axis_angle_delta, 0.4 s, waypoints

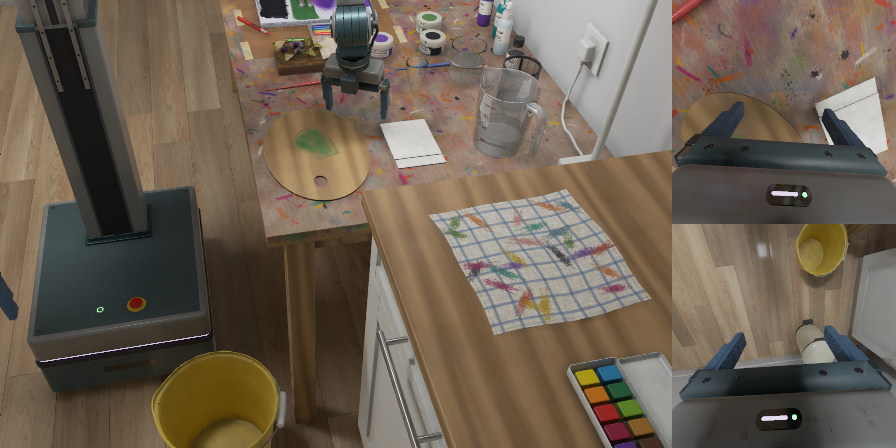R 710 -62 905, -4 7 -100, 3 100 7, 110. L 197 602 800, -12 11 -99, 50 86 4, 110. Camera 1356 294 1641, -69 16 -70, 21 98 2

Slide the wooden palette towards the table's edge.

right position: 0.0 0.0 0.0; rotation: -0.82 0.37 0.43 0.4
left position: -1.4 -1.4 -0.2; rotation: -0.02 0.08 -1.00 19.4
